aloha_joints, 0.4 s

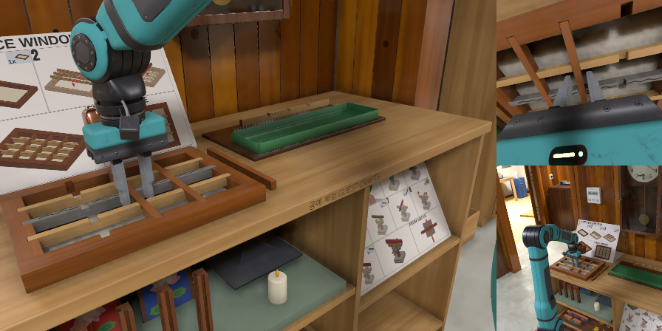R joints -42 0 120 0 60 21, 469 363 33, 0 0 -100, -35 93 0, 28. Camera -112 325 307, 89 -23 -39, -26 -96 -4
[-0.727, 0.004, 2.093, -0.002, 1.044, 0.365, 0.25]

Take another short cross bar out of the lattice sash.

[-0.727, 0.009, 2.103, -0.001, 1.028, 0.365, 0.25]
